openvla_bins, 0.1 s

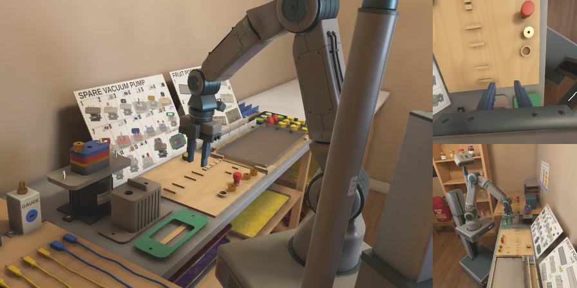R -54 45 1112, -10 93 36, 85 26 -46, 35. Base. Camera 563, 9 -93 -35

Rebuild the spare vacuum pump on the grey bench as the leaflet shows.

142 135 137 129 119 124 81 128 128 128
